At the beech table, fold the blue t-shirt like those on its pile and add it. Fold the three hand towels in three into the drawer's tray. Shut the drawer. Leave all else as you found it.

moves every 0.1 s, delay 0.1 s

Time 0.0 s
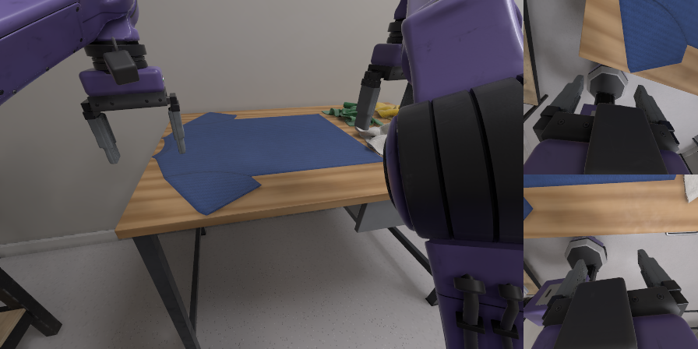C533 R560538349500600500594500534094e534519277 L453545330500600500594500534094e443526255 E480532

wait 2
R500501500e495496500 L500501500e499491495
Re491492499 Le499483492
R500500500e487488499 L500500500e499477490
Re488488499 Le499477491
hold
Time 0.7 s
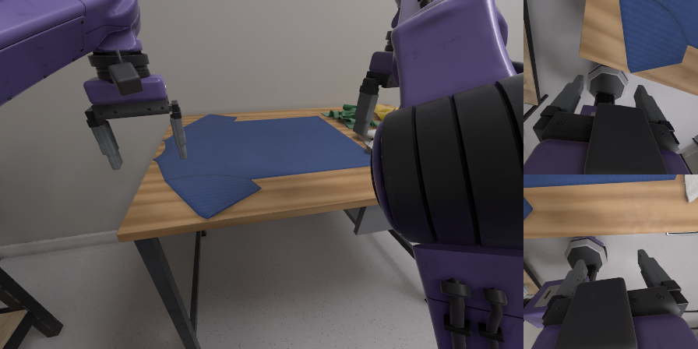C533 R560542349500600500594500534094e532521277 L453549330500600500594500534094e443526253 E480532

hold
hold
L500499500
hold
hold
hold
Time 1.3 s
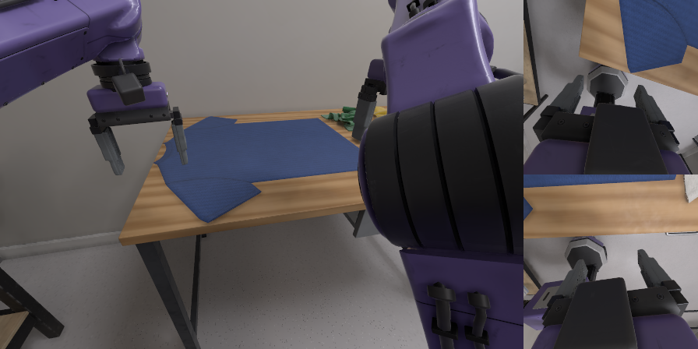C533 R560544349500600500594500534094e530521277 L453550330500600500594500534094e443524252 E480532

E495504
E478517
E457533
E447541
E457533
hold
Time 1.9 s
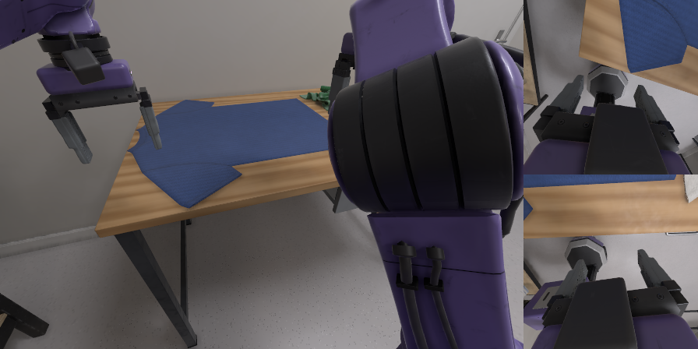C538 R544541356500600500589500546094e524519281 L440548324500600500589500545094e440522245 E473538

hold
hold
hold
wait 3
R500498500e499497500 L500498500e500496499
R500495500e499494500 L500495500e500493499
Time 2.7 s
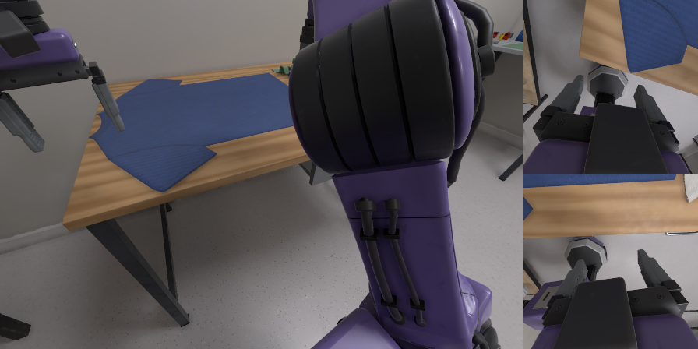C542 R533540359500600500585500553094e519517283 L432547318500600500585500553094e439520240 E468542

R500490500e499490500 L500490499e500489499
R500486499e499486500 L500486499e500485499
R500481499e499482500 L500481500e500481499
R500477500e499477500 L500477500e500476500
R500473500e500473500 L500473500e500474501
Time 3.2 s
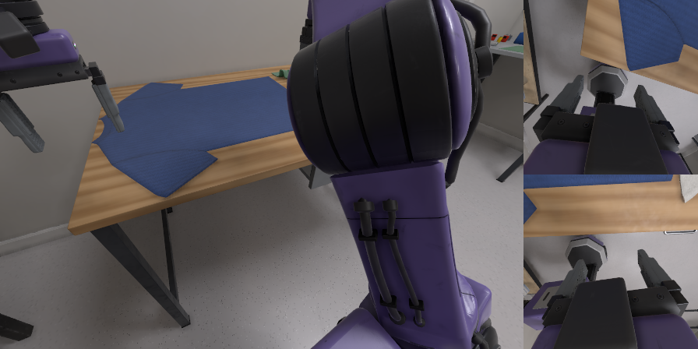C542 R533540359500600500585500553094e519518283 L432547318500600500585500553094e439521240 E468542

R500469500e503471501 L500469500e500473502
R500466500e505470501 L500466500e500474503
R500466500e504470501 L500466500e500474503
R500469500e502471500 L500469500e500473501
R500472500e500472500 L500472500e500472500
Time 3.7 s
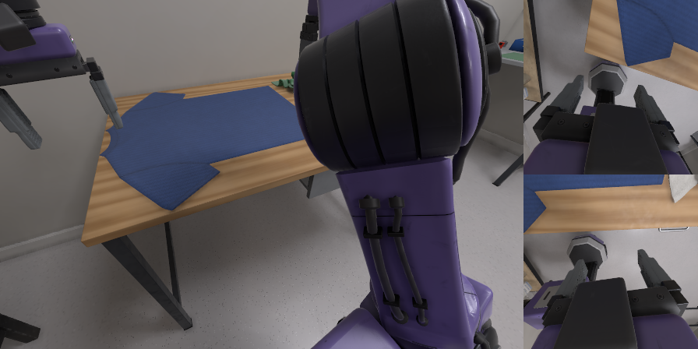C542 R533538359500600500585500553094e520518283 L432545318500600500585500553094e439522240 E468542

R500472500e500472500 L500473500e500472500
R500472500e500472500 L500472500e500472500
R500471499e500472500 L500471500e500472500
R500472499e500472500 L500472500e500472500
R500473500e499472499 L500473500e500472499
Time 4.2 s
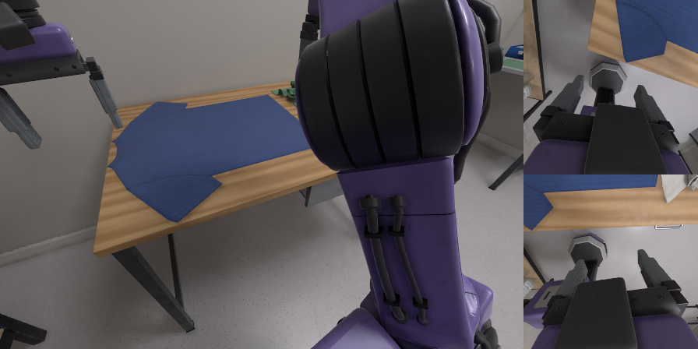C542 R533538359500600500585500553094e520517283 L432545318500600500585500553094e439521240 E468542

R500472500e500472500 L500472500e500472500
R500472500e500472500 L500472500e500471499
R500471500e500472500 L500471500e500472500
R500472500e500472500 L500472500e500472500
R500472500e500472500 L500472500e500472500
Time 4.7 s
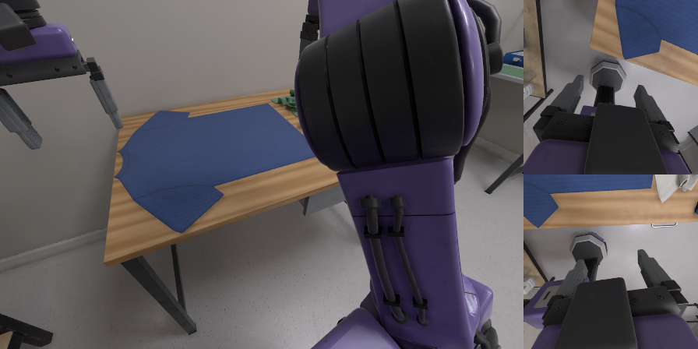C542 R533538359500600500585500553094e520517283 L432545318500600500585500553094e439521240 E468542

R500471500e501472500 L500471500e500472500
R500471500e500472500 L500472500e500472500
R500472500e500472500 L500472500e500471499
R500472500e500472500 L500472500e500471500
R500472500e499472499 L500472500e500471499
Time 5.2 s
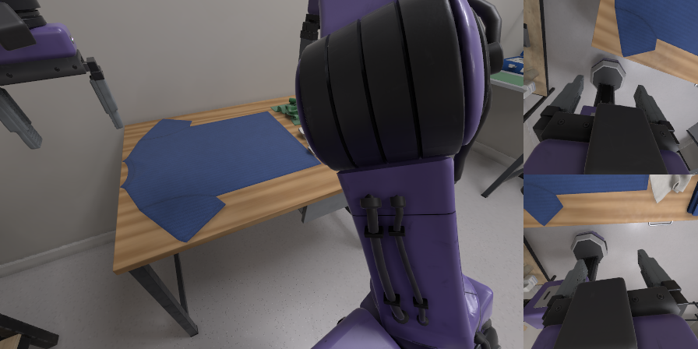C542 R533538359500600500585500553094e520518283 L432545319500600500585500553094e439522241 E468542

R500471499e500471500 L500471499e500471500
R500472499e499472499 L500472499e500471499
R500472499e500472500 L500471499e500472500
R500472500e500472500 L500472500e500473500
R500472500e500472500 L500472500e500473500
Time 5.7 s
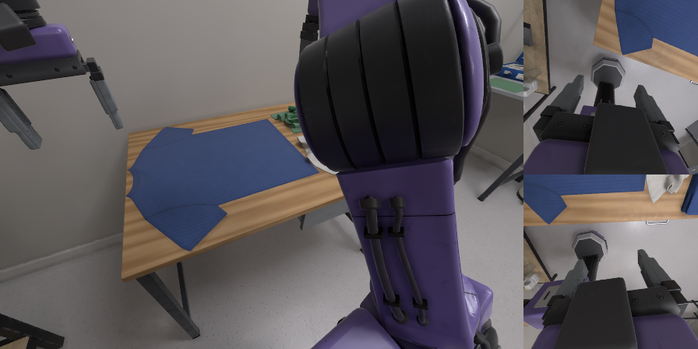C542 R533538359500600500585500553094e520518283 L432545318500600500585500553094e439522240 E468542

R500472500e500472500 L500473500e500472500
R500472500e500472500 L500472500e500472500
R500473500e499472500 L500472500e500472500
R500472500e500472500 L500471500e500472500
R500472500e500472500 L500472500e500472500
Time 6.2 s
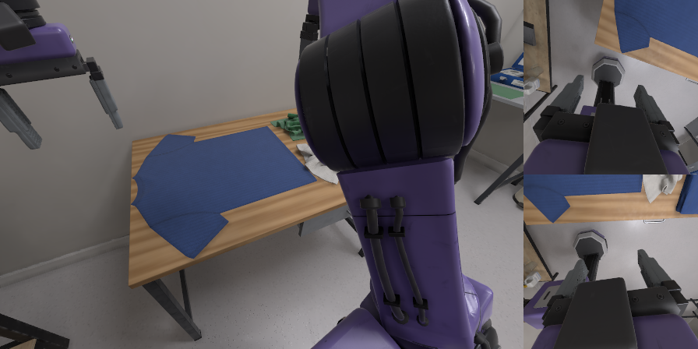C542 R533538359500600500585500553094e520518283 L432545318500600500585500553094e439522240 E468542

R500472500e500472500 L500472500e500472500
R500472500e500472500 L500473500e500472500
R500473500e499473500 L500474500e500471499
R500476500e496473499 L500476500e500470497
R500480499e495476499 L500480499e501472497
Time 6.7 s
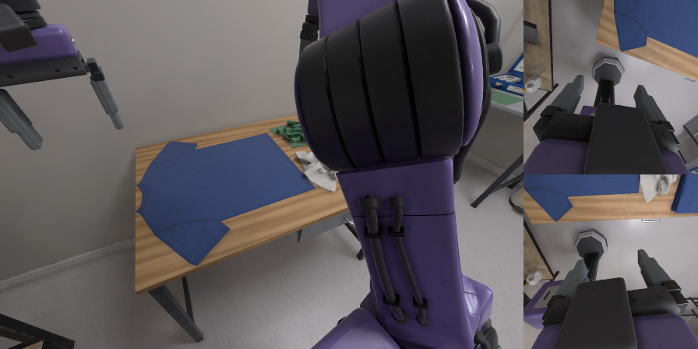C542 R533539359500600500585500553094e520518283 L432546318500600500585500553094e439522240 E468542

R500485499e496482499 L500484499e501478497
R500490499e498488499 L500490500e500487499
R500494500 L500494500
hold
hold
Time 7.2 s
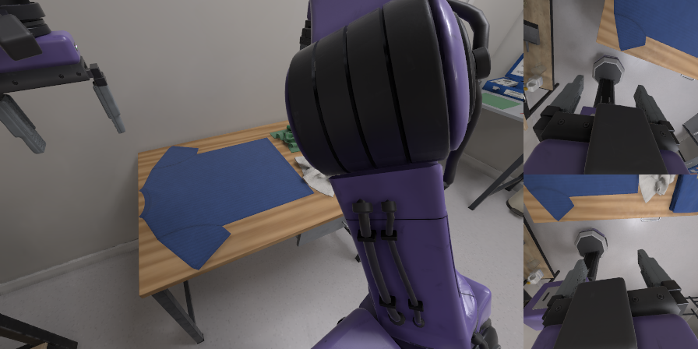C542 R533540359500600500585500553094e519517283 L432547318500600500585500553094e439520240 E468542

hold
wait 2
Re507496497
R500500500e514492495
Re521489493
Re522489493
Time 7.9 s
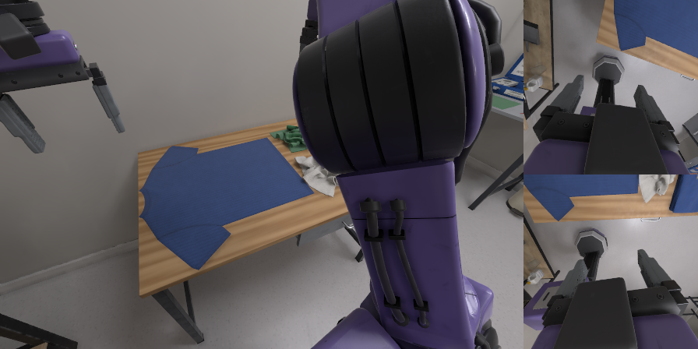C542 R533540359500600500585500553094e520516282 L432547318500600500585500553094e439520240 E468542

hold
hold
hold
hold
hold
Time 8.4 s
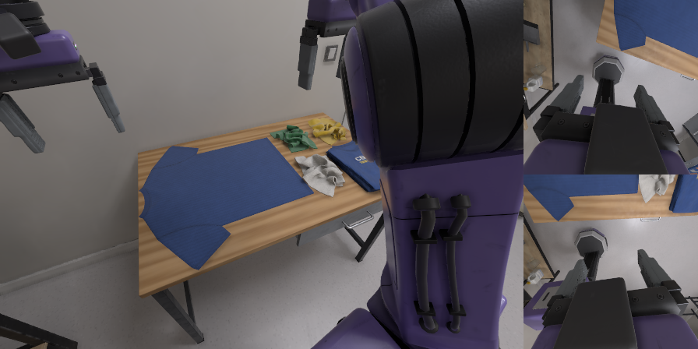C542 R533540359500600500585500553094e526513280 L432547318500600500585500553094e438520240 E468542

hold
hold
B500500497
B500500488
B500500475
B500500461
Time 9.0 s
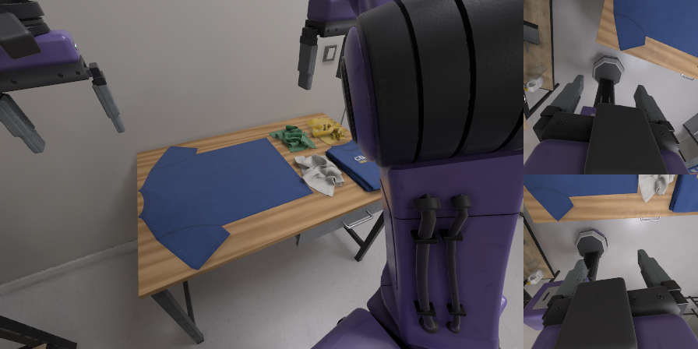C542 R533540359500600500585500553094e526513281 L432547318500600500585500553094e439520240 E468542

R503500500 L503499501 B500500449
B500500439
R503500500 B500500430
L501500500 B500500424
L501500500 B500500419
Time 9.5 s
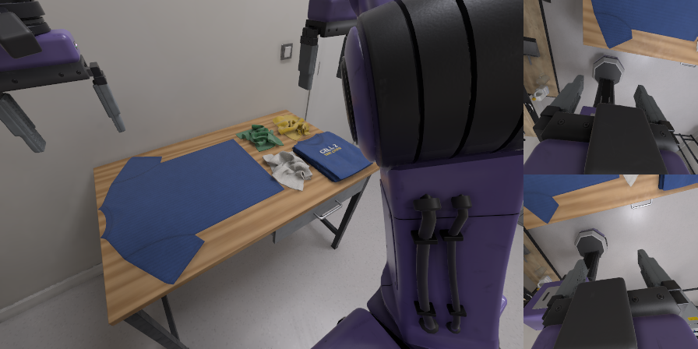C542 R533540359500600500585500553094e528513280 L432547319500600500585500553094e439520241 E468542

R501499499 B500500417
B500500416
B500500418
B500500422
B500500429
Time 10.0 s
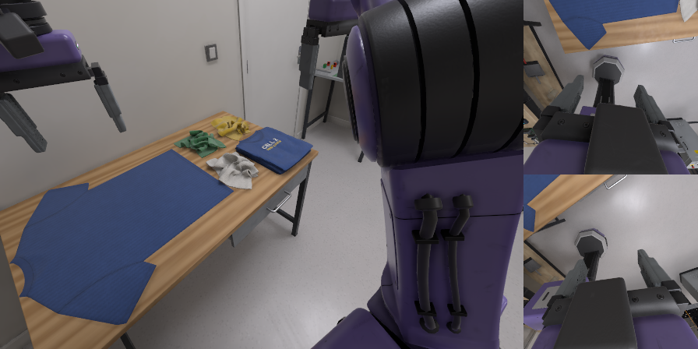C542 R533540359500600500585500553094e528513280 L432547319500600500585500553094e440520242 E468542

B500500437
B500500447
R498500500 L498500499 B500500458
B500500471
B500500484
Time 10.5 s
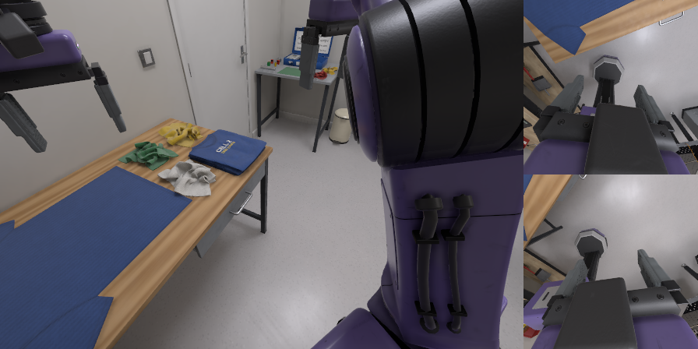C542 R533540359500600500585500553094e526513280 L432547319500600500585500553094e439520240 E468542

R497500500 L497500498 B504500494
B515500499
B531500501
B546500500
B556500500
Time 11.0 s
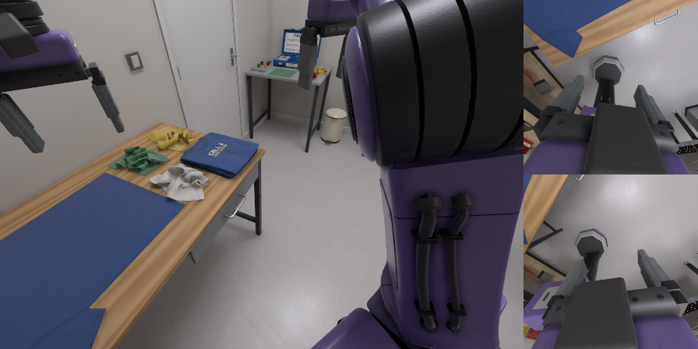C542 R533539360500600501585500553094e525514283 L432546319499600501585500553094e437520242 E468542

B560500499
L499501503 B558500499
R501498497 B551500499
B538500499
B522500500
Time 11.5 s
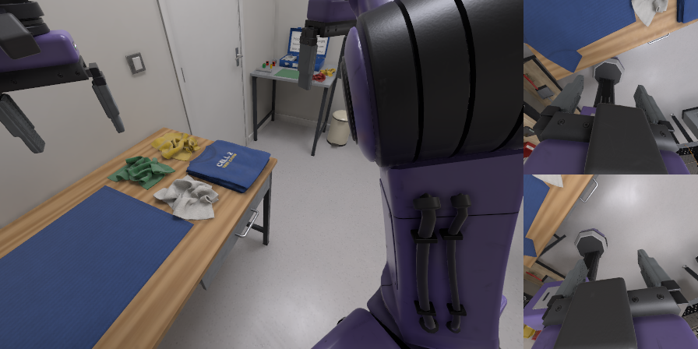C542 R533540359500600499585500553094e527513279 L432547318500600500585500553094e439520238 E468542

B508500503
B501500513
B499500528
R499499498 L499499497 B499500544
B499500557
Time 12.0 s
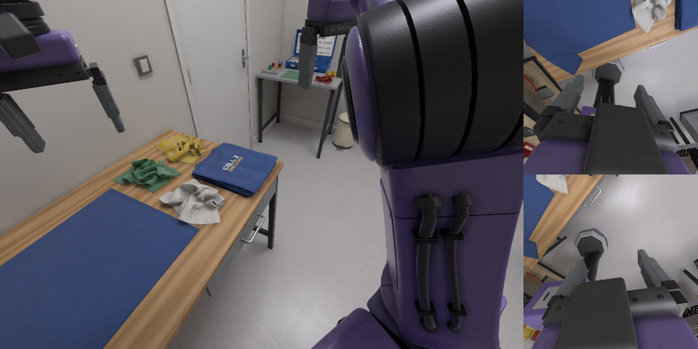C542 R533540359500600500585500553094e525513281 L432547319499600500585501553094e438520240 E468542

R494501502 B500500567
L497500499 B500500575
B500500579
B500500579
B500500577
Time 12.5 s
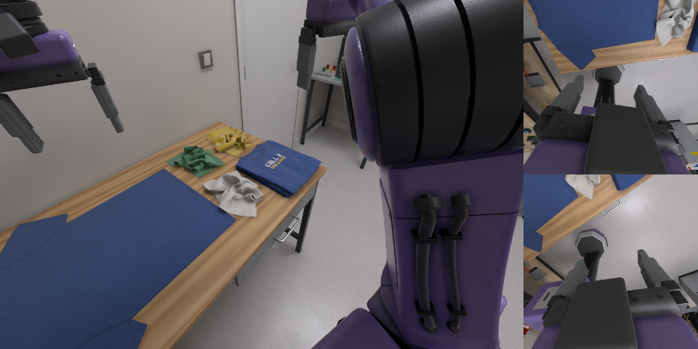C542 R532540359500600500585500553094e526513280 L432547318500600500585500553094e439520239 E468542

B500500571
B500500563
B500500551
L502500500 B500500538
R502499499 B500500522
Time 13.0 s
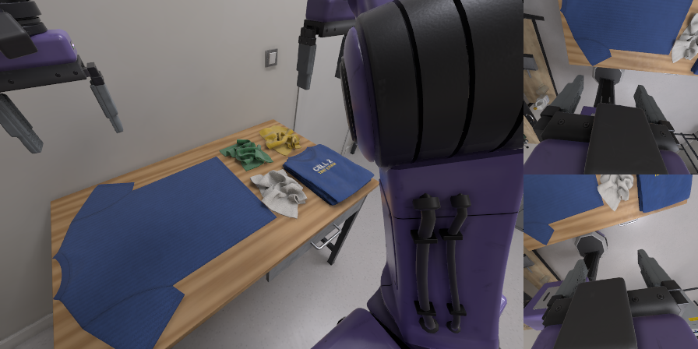C542 R532540359500600500585500553094e526513280 L432547318500600500585500553094e439520239 E468542

R503500500 L503500501
R504500500
hold
R501500500
hold
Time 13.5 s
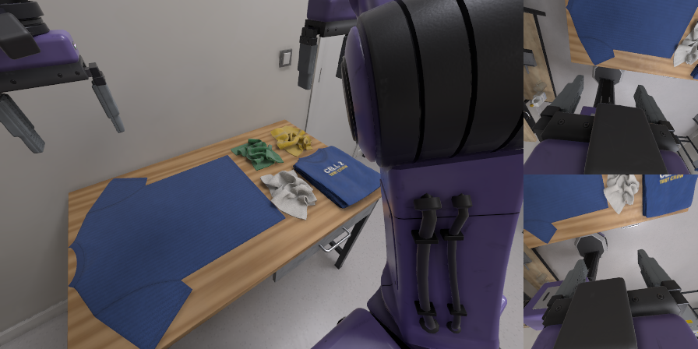C542 R533540359500600500585500553094e526513280 L432547318500600500585500553094e438520239 E468542

hold
R500500499 E505503
R501500500 E525514
E551529
E570539
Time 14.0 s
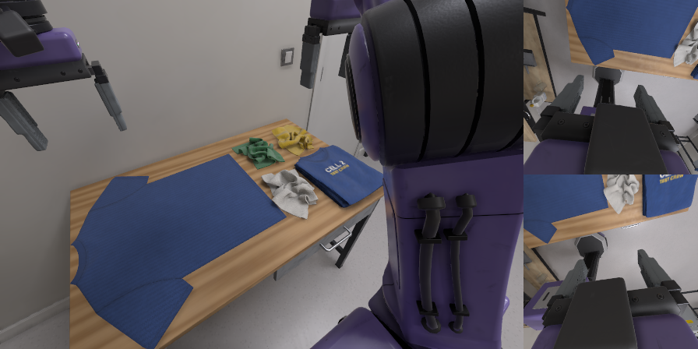C543 R536540359500600500586500551094e527513280 L434547320500600500586500551094e439520241 E469543

E568538
E547526
hold
hold
hold
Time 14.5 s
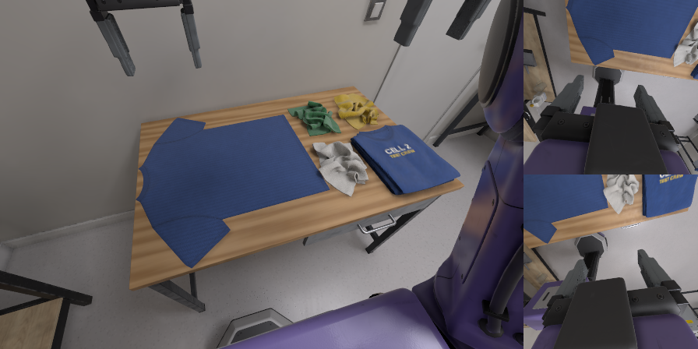C552 R571536345500600500597500525094e541510272 L463543337500600500597500524094e445516259 E485552

hold
hold
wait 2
R500504501499499500500
R500512503496498500500
R501525506492496500500e507502511
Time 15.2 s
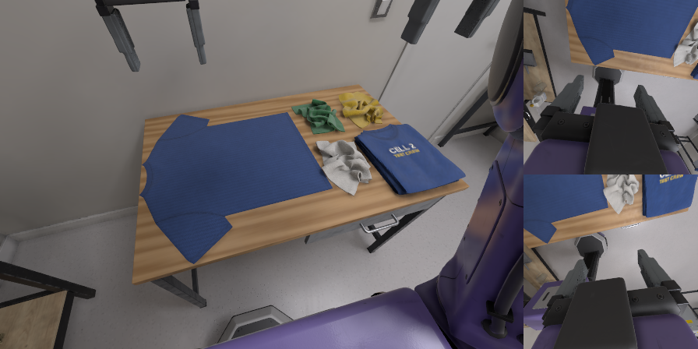C552 R572536344500600500597500524094e541510272 L464543337500600500597500523094e446516260 E486552

R501538509487493500500e511504517
R501552510483490499500e516506522
R500564510480487499500e518509528
R499575508477484500500e521512533
R496584505475480501500e525516537
